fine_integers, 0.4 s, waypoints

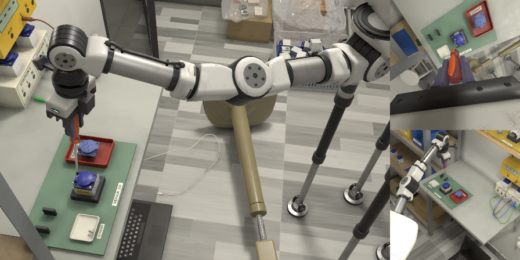R 957 0 287, 15 -1 -99, -64 -77 -9, 22. Base. Camera 883 662 1066, -18 -59 -79, -96 29 0
95744,-15,28744,-29058,10599,-2305,2232,0,0,0

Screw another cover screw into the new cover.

95527,-2889,27889,-29638,9573,-2099,33,1,2,1
